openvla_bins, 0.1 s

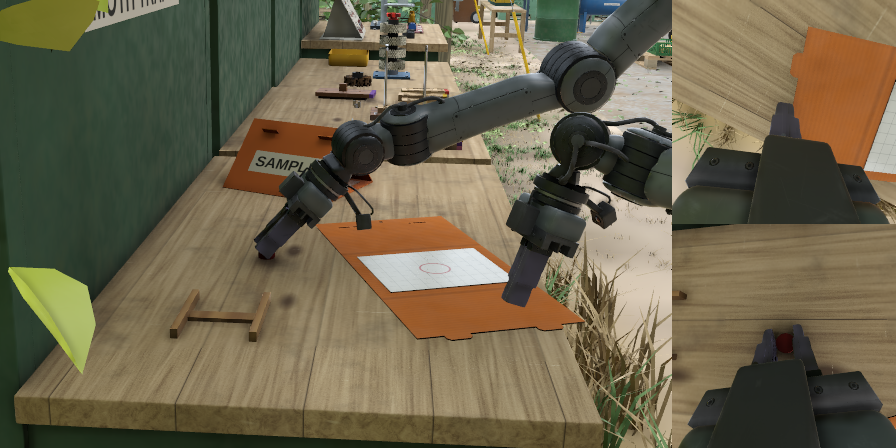R -109 31 1485, -69 71 13, -11 -29 95, 24. L 229 90 1211, -35 92 18, -28 -29 92, 0. Base. Camera 489, 2 -96 -29

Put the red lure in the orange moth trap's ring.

136 123 125 128 126 128 56 128 128 128 128 128 128 1 128 128 128
